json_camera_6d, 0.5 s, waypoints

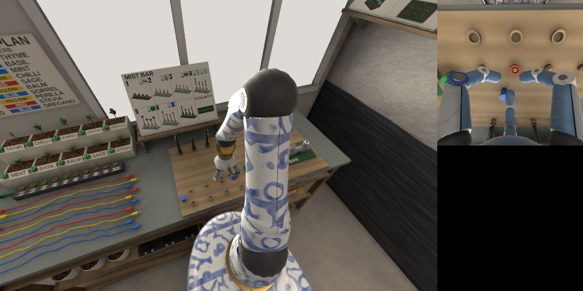R 26 135 802, 0 66 75, -98 -14 12, 34, tips 0 -25 133, 22 13 132, -22 13 133. Base. Camera 1514, 0 -66 -75
{"arm": {"position": [0.026, 0.135, 0.802], "rotation": [-0.188, 0.741, -0.645, -0.982, -0.143, 0.122], "gripper": 0.034, "thumb": [0.000, -0.025, 0.133], "index": [0.022, 0.013, 0.132], "middle": [-0.022, 0.013, 0.133]}, "base": [0.000, 0.000, 0.000]}

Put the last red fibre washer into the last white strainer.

{"arm": {"position": [0.015, 0.145, 0.807], "rotation": [-0.187, 0.737, -0.650, -0.982, -0.146, 0.118], "gripper": 0.034, "thumb": [0.000, -0.025, 0.133], "index": [0.022, 0.013, 0.133], "middle": [-0.022, 0.013, 0.133]}, "base": [0.000, 0.000, 0.000]}
